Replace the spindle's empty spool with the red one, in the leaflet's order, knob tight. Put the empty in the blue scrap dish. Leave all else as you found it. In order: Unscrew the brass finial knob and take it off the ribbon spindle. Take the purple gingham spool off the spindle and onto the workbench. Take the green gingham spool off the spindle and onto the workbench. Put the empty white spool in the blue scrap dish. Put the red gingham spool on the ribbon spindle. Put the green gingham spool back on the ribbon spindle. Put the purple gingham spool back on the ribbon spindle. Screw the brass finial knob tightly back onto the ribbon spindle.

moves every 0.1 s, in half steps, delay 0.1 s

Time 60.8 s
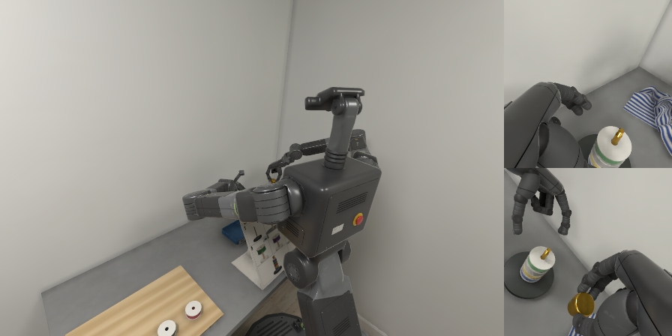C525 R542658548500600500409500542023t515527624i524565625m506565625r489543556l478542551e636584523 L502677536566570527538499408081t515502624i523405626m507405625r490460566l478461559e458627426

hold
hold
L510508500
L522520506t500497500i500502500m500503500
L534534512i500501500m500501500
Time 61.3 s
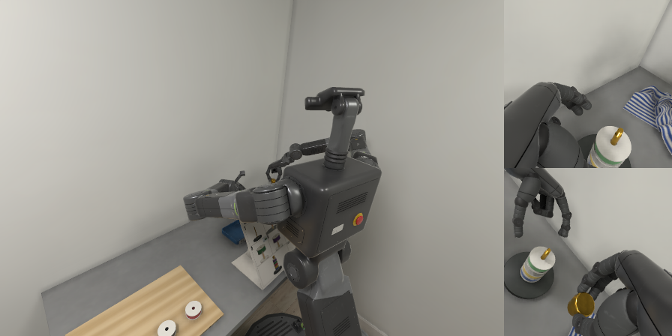C525 R542658548500600500409500542023t515527624i524565625m506565625r489543556l478542551e636584523 L504679537566570527538500408080t515501624i523406626m507406625r490460566l478461559e460628427

L538540514500498500500t500493501i500503500m500503500r500500499l501500499
L536536511499498498500t500497500i500503500m500503500r500500501l501500500
Rt503515496 L528526507499498498500t500496500i500501500r500500499
L512512503t500501500i500501500r500500501
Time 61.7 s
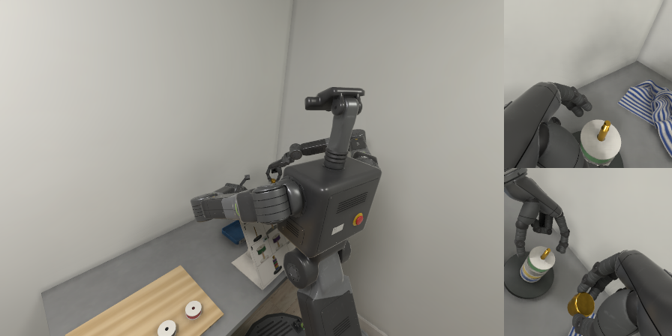C525 R542658548500600500409500542023t515527624i524565626m506565625r489543556l478542551e636584523 L510686540566570527539499408072t515496625i523409626m506409625r490460566l479461559e466633431

L504504499t500496500i500506500m500506500
Lt500490500i500511500m500512500
Li500511500m500512500
L500496497501500502500t500490500i500511500m500512500
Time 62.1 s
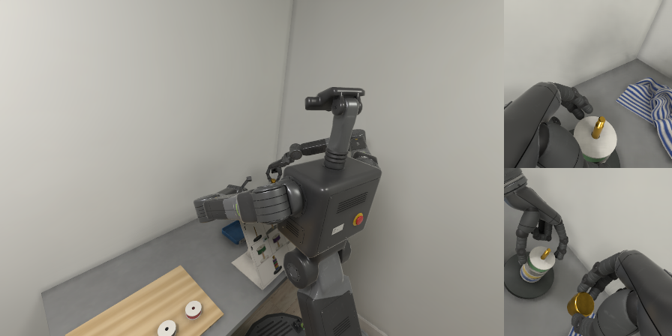C525 R542658548500600500409500542023t516527624i524565626m506565625r489543556l478542551e636584523 L511687540566570527539499408053t515488625i523419626m506420625r490460566l479461559e466633431

Lt500491500i500505500m500505500
L500498497503502500500t500502500i500501500
L500496497t500498499i500502499m500501499r500500499
L500486497t501493499i500504499m500503499r500500497l500500498
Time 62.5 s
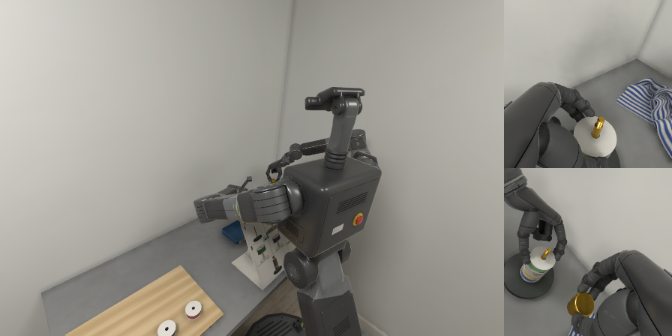C525 R542658548500600500409500542023t516527624i524565626m506565625r489543556l478542551e636584523 L511687540566570527538500408049t515487625i524421626m506424625r490460566l479461559e467633431

L499474496t501488499i500505500m500504499
L499458496t501490499i500505500r500500497l501500497e486478501
L498444497t501489499i499508500m500507499r500500497
L499434498i499509499r500500497l501500498
